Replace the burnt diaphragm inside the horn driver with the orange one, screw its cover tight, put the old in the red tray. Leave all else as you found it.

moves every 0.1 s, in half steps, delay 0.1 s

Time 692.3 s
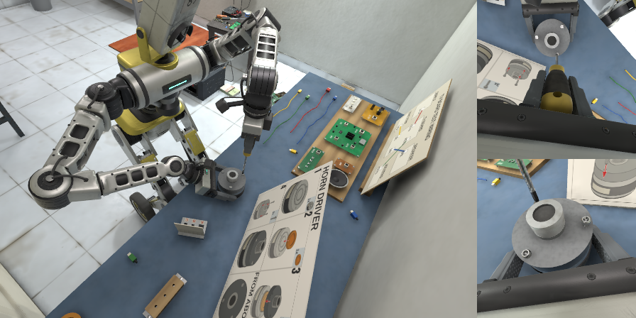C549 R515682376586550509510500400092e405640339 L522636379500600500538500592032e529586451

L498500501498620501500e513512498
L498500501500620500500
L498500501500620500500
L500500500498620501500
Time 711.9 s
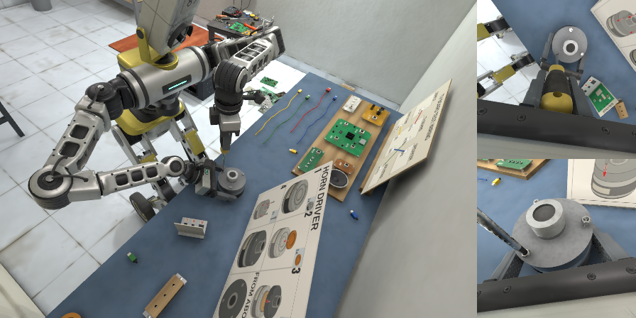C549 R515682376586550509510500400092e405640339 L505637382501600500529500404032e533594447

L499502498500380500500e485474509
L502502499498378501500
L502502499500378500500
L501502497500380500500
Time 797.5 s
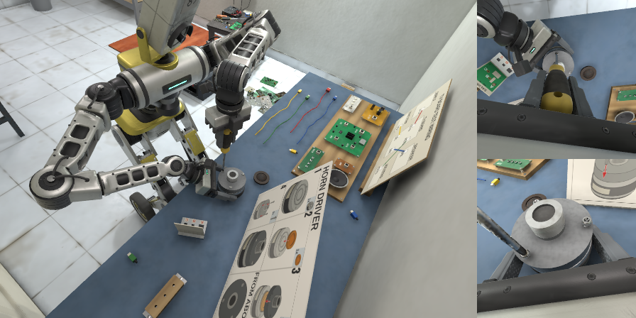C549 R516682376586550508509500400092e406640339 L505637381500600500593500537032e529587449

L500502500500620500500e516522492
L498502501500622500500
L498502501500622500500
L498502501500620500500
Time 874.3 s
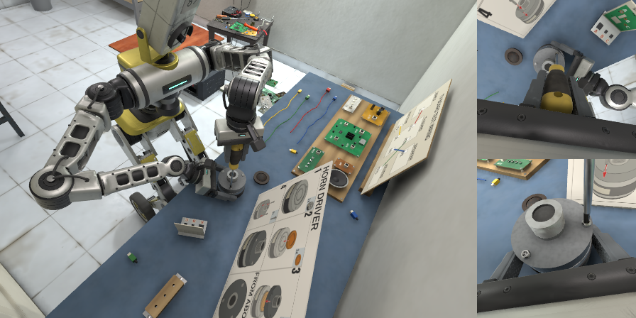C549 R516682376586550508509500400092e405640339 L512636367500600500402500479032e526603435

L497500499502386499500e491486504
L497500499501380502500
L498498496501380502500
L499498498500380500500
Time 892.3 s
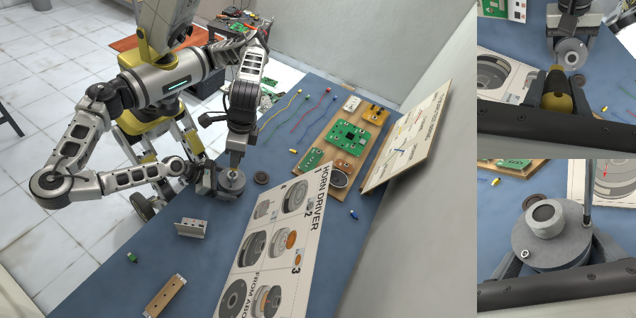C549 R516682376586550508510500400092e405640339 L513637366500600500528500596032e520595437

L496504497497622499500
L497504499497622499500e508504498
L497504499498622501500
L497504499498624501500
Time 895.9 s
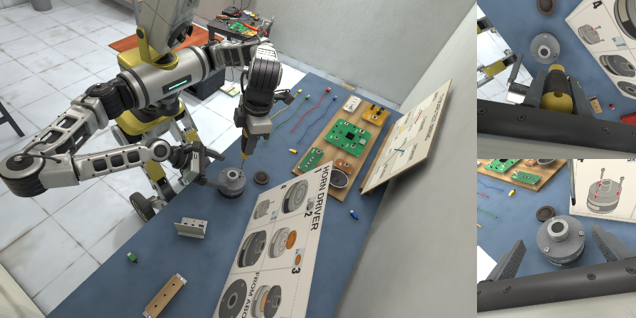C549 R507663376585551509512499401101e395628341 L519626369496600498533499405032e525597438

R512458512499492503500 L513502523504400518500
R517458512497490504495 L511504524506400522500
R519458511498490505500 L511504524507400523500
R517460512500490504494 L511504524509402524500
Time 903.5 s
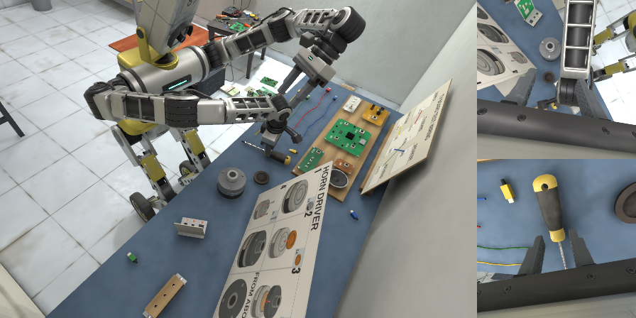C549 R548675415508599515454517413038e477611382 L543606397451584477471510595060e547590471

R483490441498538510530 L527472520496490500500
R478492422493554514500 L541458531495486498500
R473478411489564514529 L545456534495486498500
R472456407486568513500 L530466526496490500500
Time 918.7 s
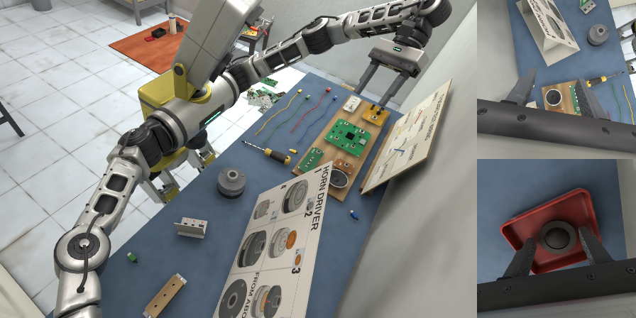C549 R471680229500600500429500430066e443623295 L590591385461582458448518583060e571587452

R501406502
R500396500
R500398500
R500436500
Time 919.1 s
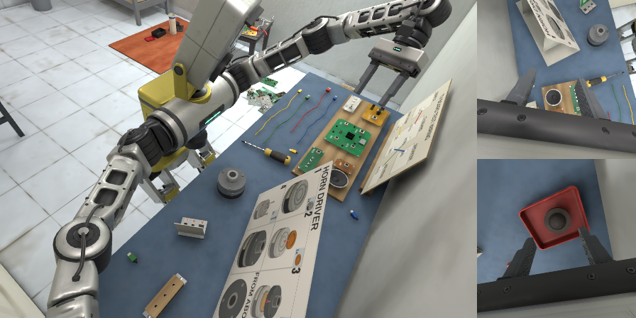C549 R471659229500600500429500430066e450615296 L590591385461582458448518583060e571587452

R500480500
hold
R500502500
hold
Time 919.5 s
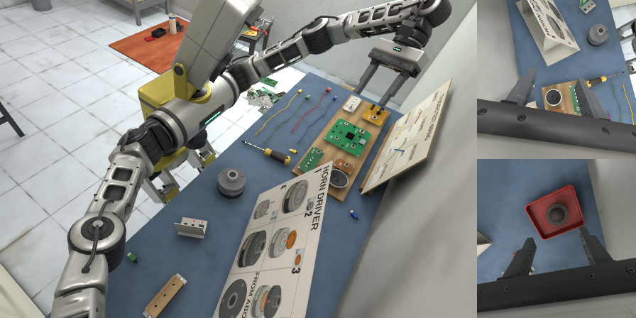C549 R471654229500600500429500430066e452614297 L590591385461582458448518583060e571587452

R500500500
hold
hold
hold
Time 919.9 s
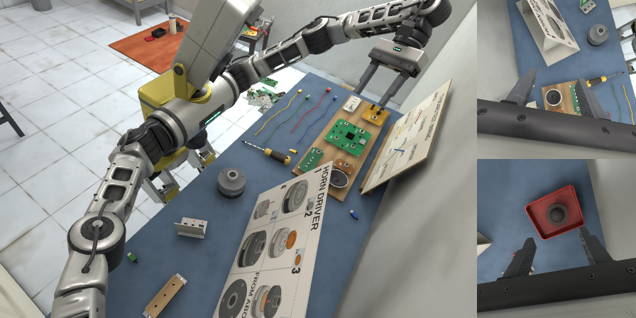C549 R471654229500600500429500430066e452614297 L590591385461582458448519583060e571587452

hold
hold
hold
hold
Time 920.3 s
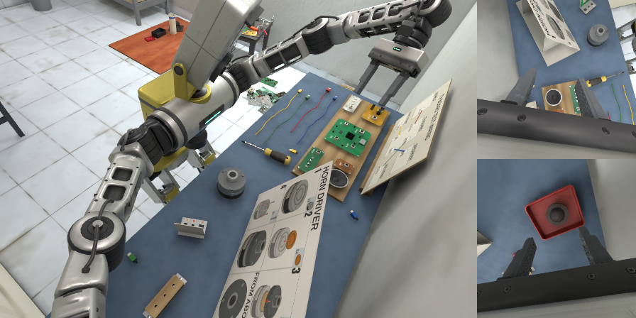C549 R472654229500600500429500430066e452614297 L590591385461582458448519583060e571587452

done
